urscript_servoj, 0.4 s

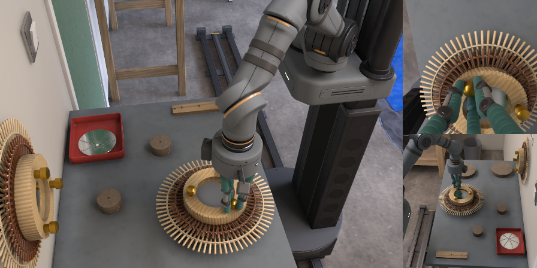R joints -81 37 41 93 -14 54 81, 379 436 98, 0 0 -100, 78 63 0, 20. Torso joints 778. Camera 544 1011 886, -12 -71 -69, -99 16 0
servoj([-1.4096, 0.6467, 0.7117, 1.6272, -0.2452, 0.9342, 1.4072])
rq_move(215)
set_torso([0.778])

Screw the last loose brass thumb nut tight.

servoj([-1.5049, 0.7675, 0.7397, 1.5680, -0.2590, 0.9713, 2.2889])
rq_move(234)
